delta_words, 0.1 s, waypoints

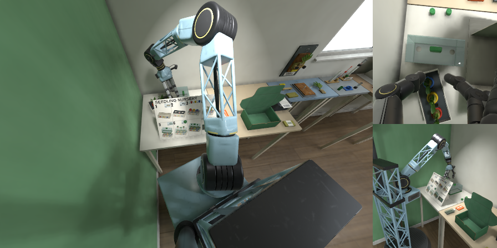R -107 651 803, 34 94 6, 18 0 -98, 40, tips 0 -33 176, 30 125 157, 0 31 177, -30 118 162. Base. Camera 843, 0 82 57, 100 0 0

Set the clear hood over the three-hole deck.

R right 43 down 2 away 7 tipaway 2 cw 1 tipright 10 open 1t500499500m500500500r500503497 B499500500
